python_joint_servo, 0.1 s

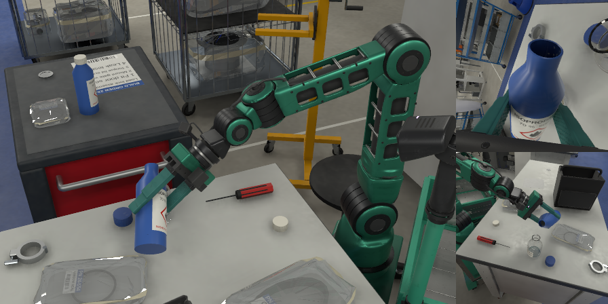R joints -33 -6 1 121 -17 10 73, 695 351 1141, 49 67 -55, -21 -53 -82, 64. Camera 170 1099 1951, 32 -74 -59, -92 -39 0
arm.servo_j([-0.574, -0.108, 0.013, 2.104, -0.288, 0.173, 1.270])
arm.gripper.move(0.064)

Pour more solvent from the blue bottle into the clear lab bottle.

arm.servo_j([-0.541, -0.098, -0.035, 2.136, -0.408, 0.112, 1.301])
arm.gripper.move(0.054)
